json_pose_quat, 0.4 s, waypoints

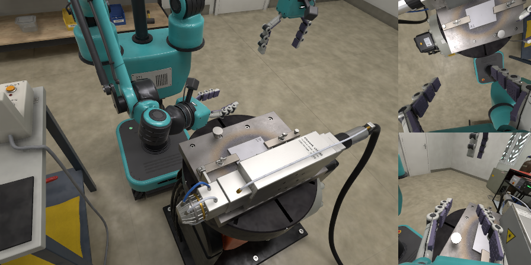R 501 125 182, -36 89 -26, 93 38 0, 62. L 431 334 274, 0 0 -100, 0 -100 0, 116. Camera 928 -163 642, -56 29 -77, 38 92 7
{"right": {"position": [0.501, 0.125, 0.182], "rotation": [0.505, -0.442, -0.658, -0.341], "gripper": 0.062}, "left": {"position": [0.431, 0.334, 0.274], "rotation": [0.000, 1.000, 0.000, -0.001], "gripper": 0.116}}

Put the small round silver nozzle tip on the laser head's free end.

{"right": {"position": [0.501, 0.126, 0.131], "gripper": 0.061}, "left": {"position": [0.432, 0.334, 0.224], "rotation": [0.000, 1.000, 0.000, 0.000]}}
